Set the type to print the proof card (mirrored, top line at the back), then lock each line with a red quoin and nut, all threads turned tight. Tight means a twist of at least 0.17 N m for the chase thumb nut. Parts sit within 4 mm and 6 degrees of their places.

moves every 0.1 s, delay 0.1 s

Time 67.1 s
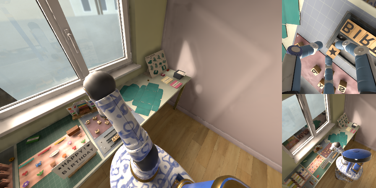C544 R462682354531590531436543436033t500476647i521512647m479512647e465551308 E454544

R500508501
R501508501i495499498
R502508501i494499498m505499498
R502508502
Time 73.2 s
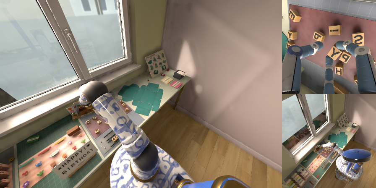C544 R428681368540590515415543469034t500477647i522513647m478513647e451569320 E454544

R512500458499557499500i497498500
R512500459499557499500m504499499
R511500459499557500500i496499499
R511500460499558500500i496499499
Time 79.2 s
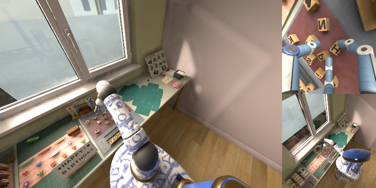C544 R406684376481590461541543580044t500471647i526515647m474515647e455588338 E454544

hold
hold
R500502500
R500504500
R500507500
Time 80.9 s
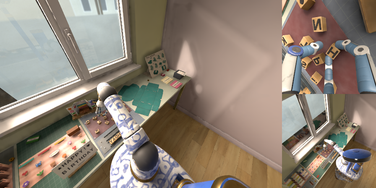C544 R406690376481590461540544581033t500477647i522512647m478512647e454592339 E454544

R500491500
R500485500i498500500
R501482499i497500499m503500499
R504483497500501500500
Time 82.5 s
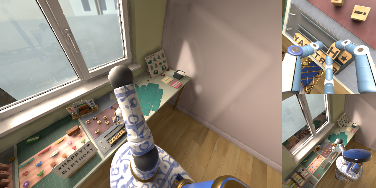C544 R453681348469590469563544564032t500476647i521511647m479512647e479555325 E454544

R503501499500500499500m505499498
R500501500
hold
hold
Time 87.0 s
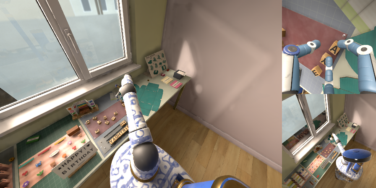C544 R447684416464590476576544549043t500470647i525515646m475515646e479601355 E454544

hold
R500502500
R500505500
R500508500
R500510499
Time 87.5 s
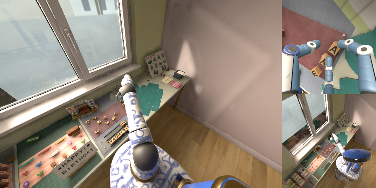C544 R447685416463590476576544549043t500470647i525515646m475515646e479601355 E454544

R500510500
R500508500t500503500i498499500m502499500
R500505500t500505500i496498500m504498500
R500503500t500505500i496498500
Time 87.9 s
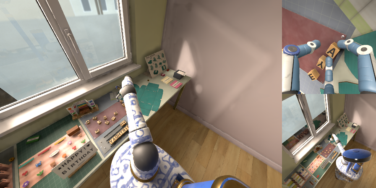C544 R447689416463590476576544549042t500471647i525514646m475515646e479604355 E454544

Rt500503499i497498499m504498499
Rt500512495i486492493m515491493
Rt500519491i476486487m524486487
Rt500517492i477488487m523488487
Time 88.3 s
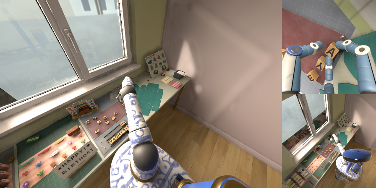C544 R447690416463590476576544549030t500478645i521511645m479511646e479604355 E454544

Rt500506498i480493491m519494491
R500499500t500484508i502505503m498505503
R500495500t500481508i502506503m498506503
R500490500t500481507i501507503m498507503
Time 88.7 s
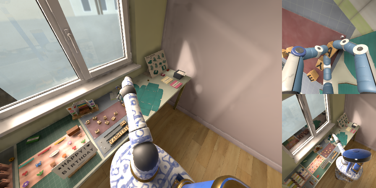C544 R447690416463590476576544549022t500487642i521506645m479506645e479604355 E454544

R501485499t500496501i499506501m501506501
R501482499t500503499
R500483496500499500500t500505498i498501499
R500487489i498499499m502501499
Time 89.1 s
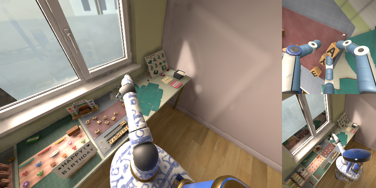C544 R447684416463590476576544549038t500473648i522515648m478515648e479600355 E454544

R501493474500498500500i498498499m502499499
R503497457500496500500t500501500i498498499
R504499443500495500500m502498499
R505500436499494500500i497498499
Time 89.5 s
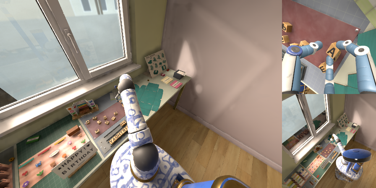C544 R447681405464590476574544552035t500476647i522514647m478515648e478586349 E454544

R505500433499494499500i497498499m503498498
R505499433499494499500m503498498
R506499433499494499500m503498499
R506500433499494500500i496499499m503498499
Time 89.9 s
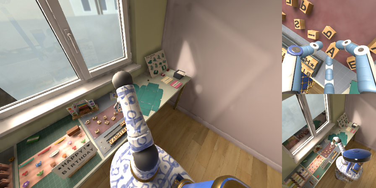C544 R449681377466590473570543557033t500476647i522512647m479513647e477566336 E454544

R505501437499494500500i496499498e500477474
R504501443499495499500
R503502459499496499500m504499499
R502503476
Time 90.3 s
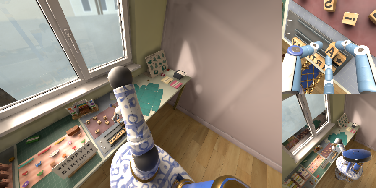C544 R451681350469590471565543562033t500476647i521512646m478512647e478555324 E454544

R501503490i496499499
R500502497m505499499
hold
hold
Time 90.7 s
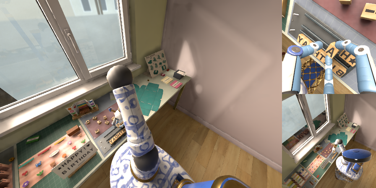C544 R451682343469590469564543563032t500476647i521512646m478511647e478554323 E454544

hold
R500501500m505500499
R499503501i495500499
R499506501
R500507501500499500500
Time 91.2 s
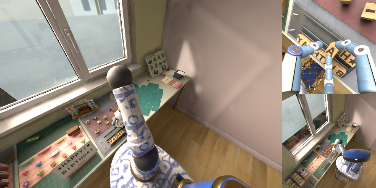C544 R451683344469590469564543563032t500476647i521512646m479512647e478555323 E454544

R501508501m505500498
R502508502
R502508503
R502507503i494499499m505499498
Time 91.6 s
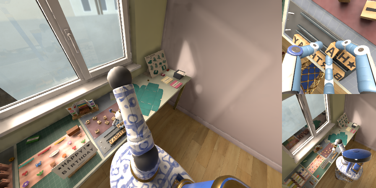C544 R451686344470590469564543564033t500476647i521512647m479512647e477557326 E454544

R502505502
R501503501t500497500i497501499m503501499
Rt500494500i500503499m500503499
Ri501503499m499503499
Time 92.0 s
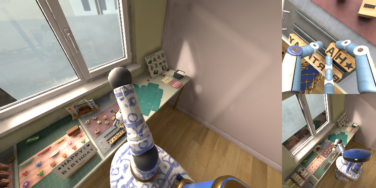C544 R452689345470590469563543564033t500476647i521512647m479512646e477559328 E454544

Ri502503499m499503499
Rm499502500
Ri502501499m498501500
Ri502500500m498500501
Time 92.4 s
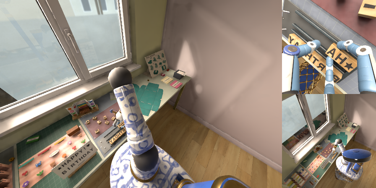C544 R452689345470590469563543564041t500470647i523515646m477515646e477559328 E454544

Ri502499501m498499501
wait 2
R500499500
R500495500
R500491500
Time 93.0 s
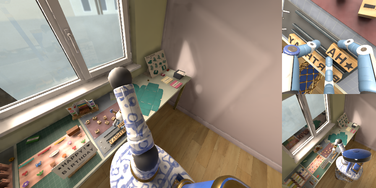C544 R452688345470590469564543564043t500470647i525515647m475515647e477559328 E454544

R500487501500499500500
R499486503500495500500
R494489512500484500500
R489495523500472500500
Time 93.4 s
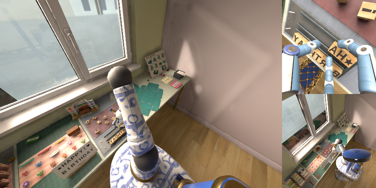C544 R452683346471590468562543566043t500470647i525515647m475515647e477556325 E454544

R485499534500459500500
R482499541500449500500
R480500544500445500500
R480501543500447500500
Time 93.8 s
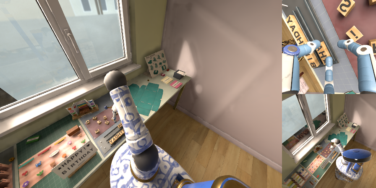C544 R447682359493590457515544589043t500470647i525515647m475515647e469566332 E454544

R483501537501455500500
R487502528501466500500
R492503516501480500500
R496504506500491500500
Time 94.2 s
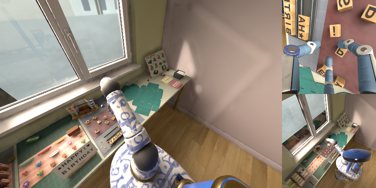C544 R441682375521590462457544579043t500470647i525515647m475515647e460582338 E454544

R499504501
R500503500
hold
hold
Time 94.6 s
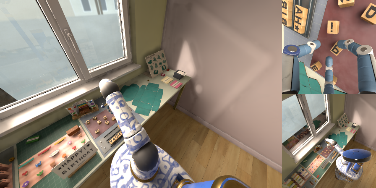C544 R440684377525590463450544575043t500470647i525515647m475515647e458584339 E454544

R500502500
R500504500
R500507500
R500509501
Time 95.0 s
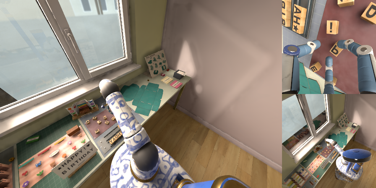C544 R440685377524590463451544575043t500470647i525515647m475515647e458585339 E454544

R500509501
R500508500t500503500i497498500m503499500
R500505499t500505500i496497500m504497500
R500502500t500503500i498499500m502499500
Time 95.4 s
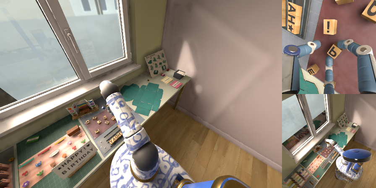C544 R440689377524590463451544575040t500472647i524514647m476514647e458587340 E454544

R500501500t500509497i489494496m511494496
Rt500517493i478488489m522488489
Rt500521490i474485484m526485484
Rt500494503i500503501m500503501
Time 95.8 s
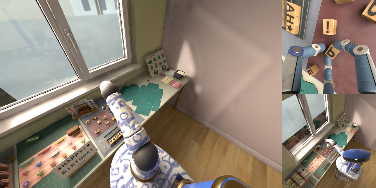C544 R440690377524590463451544575022t500486642i520506645m480507645e458588340 E454544

Rt500486506i502506502m498506502
R500499500t500484507i502507503m498506503
R500495500t500495502i499506501m501505501
R500490500m502504501
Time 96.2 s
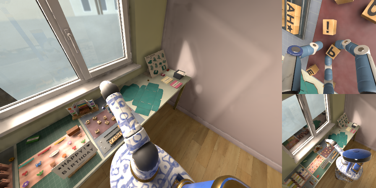C544 R440689377524590463451544575035t500475647i523511647m477511647e458588340 E454544

R500485500t500502499i498501499m502501499
R501483499
R501484497500497500500i498498500m502498499
R502488493500491500500i498498499
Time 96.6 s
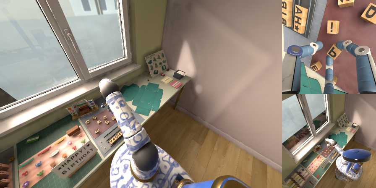C544 R440683377524590464450544575035t500476647i522514647m478513647e459584339 E454544

R504494484500478500500m503499499
R507498474500465500500i497498499m503499499
R509499466500454500500
R511499461500446500500m503499499
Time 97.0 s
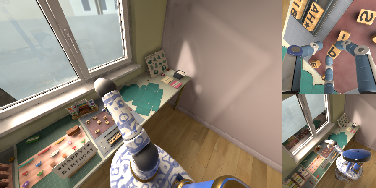C544 R443681368536590476425543550033t500476647i522512647m478513647e457576332 E454544

R511499459500443499500
R511499459501443499500i497499499
R509500460500445500500m504498499
R509501463500450500500i496500499
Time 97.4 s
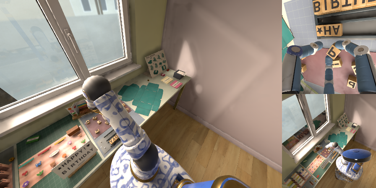C544 R447681352542590512413543477033t500476647i522512647m478512647e457560315 E454544

R507502471500462499500
R504503481500474499500
R502503491499487500500
R501502497499496500500i496500499m504500499
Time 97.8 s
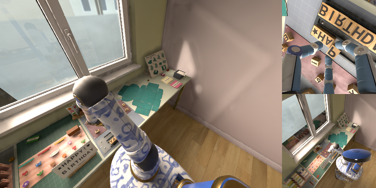C544 R449682342531590531436544437033t500476647i521512647m479511647e460552302 E454544

hold
Ri495500499
hold
Ri495499498m505500498
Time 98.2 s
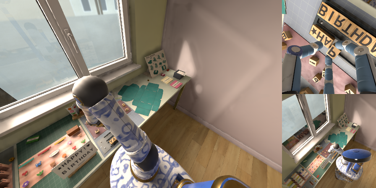C544 R449682341530590531436543436033t500476647i521512647m479511647e460552302 E454544

hold
R500501500
R500503500500499500500m505500499
R499505501
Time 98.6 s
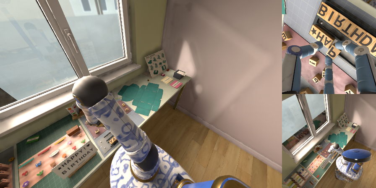C544 R449682341530590531436543436032t500476647i521512647m479512646e459552302 E454544

R500507501500499500500
R501509502
R503509502m506499498
R503508503
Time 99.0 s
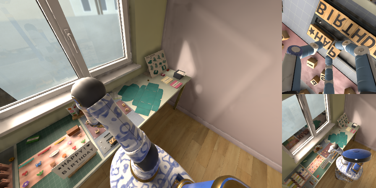C544 R449686342530590531437543435033t500476647i521512646m479512647e457554303 E454544

R504507504
R503505503i494499499
R501503501t500497500i497501499m503501499
R501501501t500494500i500502499m500502499
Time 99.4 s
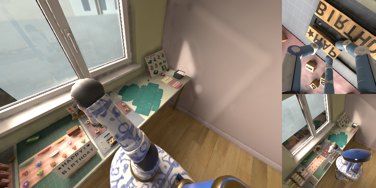C544 R451688343530590531437543435033t500476647i521513647m479512646e455556304 E454544

Rt500495500i501502499m499503499
Ri501502499m499502499
Ri501502499m498502499
Ri502501500m498501500
Rm497500501
Ri502500501
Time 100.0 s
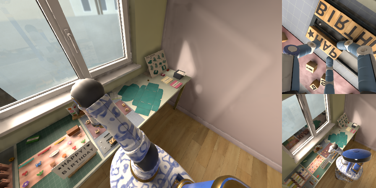C544 R451689343530590531437543435041t500471647i523515645m477515645e455556304 E454544

R500499500
R500495500i502500501
R500491500
R499487501
R495485503
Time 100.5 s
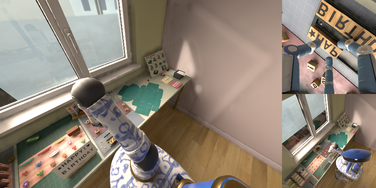C544 R451687343530590531437543435043t500471647i525515646m475515646e456554304 E454544

R485489511500502500500
R473494520500504500500
R461498530500506500500
R452499536501507500500
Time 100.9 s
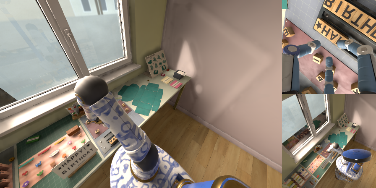C544 R444682348531590530435543437043t500471647i525515646m475515646e458554306 E454544

R450500538501507500500
R453501535500506500500
R465502527500504501500
R477503518501503501500
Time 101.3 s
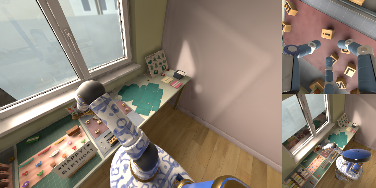C544 R424682364535590526430544444043t500471647i525515646m475515646e450567315 E454544

R489503509
R496504503
hold
R500501500
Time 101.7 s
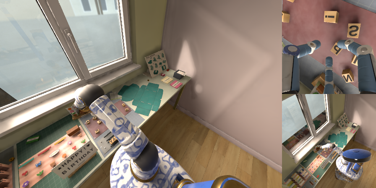C544 R418684369535590526428544446043t500471647i525515646m475515646e447572318 E454544

hold
hold
R500502500
R500505500
R500507500
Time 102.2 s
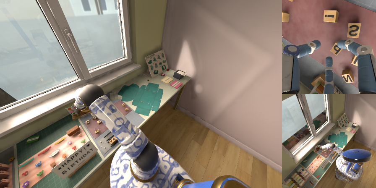C544 R418684369535590526428544446043t500471647i525515646m475515646e446573318 E454544

R500509500
R500509500
R500508500t500503500i498499500m502499500
R500505500t500505500i496498500m504498500
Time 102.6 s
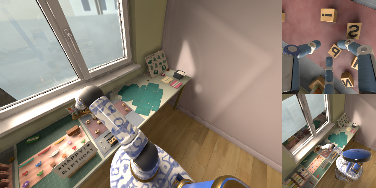C544 R418688369535590526428544446043t500471647i525515646m475515646e445575319 E454544

R500503500t500505500
Rt500501500i499500500m500499500
Rt500507497i491495496m509495496
Rt500514494i482490491m518490491
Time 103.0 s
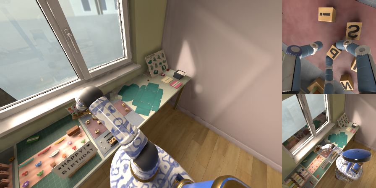C544 R418690369535590526428544446035t500476647i523513647m477513646e445576319 E454544

Rt500518492i477487488m523487488
Rt500511495i479490489m521490489
R500499500t500487506i501505503m499505503
R500495500t500484507i502506503m498506503
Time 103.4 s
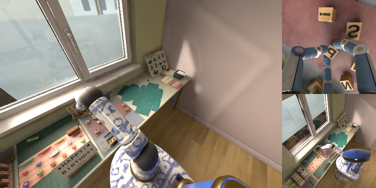C544 R418690369535590526428544446020t500489641i520506644m480506644e445576319 E454544

R500490500t500484506i501506503m499506503
R501485500t500496501i499505501m501505501
R501482500t500502499
R501484498500503500500
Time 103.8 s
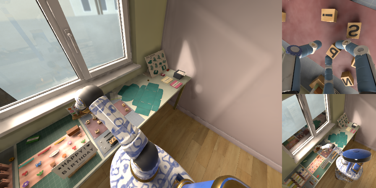C544 R418686369535590526428544446037t500473648i522513648m478513648e446573319 E454544

R503488496500509500500i498501499m502501499
R508494491500522500500i498500499m502500499
R513498487500536500500
R516500482499547500500i497499498m503499499
